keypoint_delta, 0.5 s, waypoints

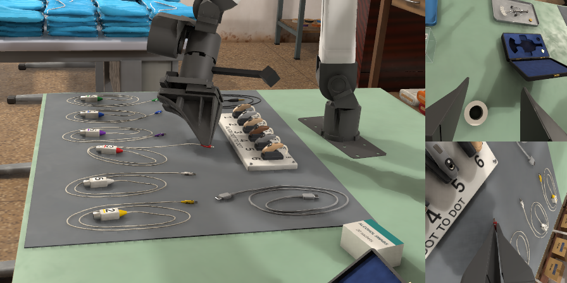R 8 356 890, -16 71 -68, -24 -70 -67, 4. L 248 273 304, -75 65 12, 7 -10 99, 75. Camera 379, 2 37 93, 100 -5 0

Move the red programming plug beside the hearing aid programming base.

R501513506504502499498478481
